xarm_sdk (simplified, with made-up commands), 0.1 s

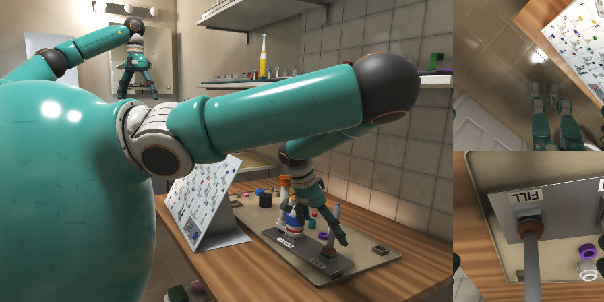R 349 -485 115, 30 -32 -90, 69 72 -3, 124, tips 0 -71 146, 12 70 147, -12 70 147. L 492 193 442, 0 0 -100, 0 -100 0, 126, tips 0 75 145, 12 -74 147, -12 -74 147. Base. Camera -388 -502 463, 91 35 -21, 36 -93 1
right.set_servo_cartesian([348.7, -485.4, 114.9, -178.2, 25.7, 137.0])
right.set_gripper_position(834)
right.move_thumb(0.0, -71.0, 146.5)
right.move_index(11.5, 69.8, 147.3)
right.move_middle(-11.5, 70.0, 147.5)
left.set_servo_cartesian([492.0, 192.7, 442.0, 179.8, 0.0, -0.1])
left.set_gripper_position(850)
left.move_thumb(0.0, 75.1, 145.4)
left.move_index(11.5, -74.0, 146.6)
left.move_middle(-11.5, -74.0, 146.5)
base.move(0.0, 0.0, 0.0)

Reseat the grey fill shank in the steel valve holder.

right.set_servo_cartesian([348.6, -485.4, 114.8, -178.2, 25.7, 137.1])
right.set_gripper_position(850)
right.move_thumb(0.0, -74.9, 145.5)
right.move_index(11.5, 74.2, 146.3)
right.move_middle(-11.5, 74.2, 146.4)
left.set_servo_cartesian([492.1, 192.7, 441.9, 179.8, 0.0, 0.0])
base.move(0.1, 0.1, 0.0)
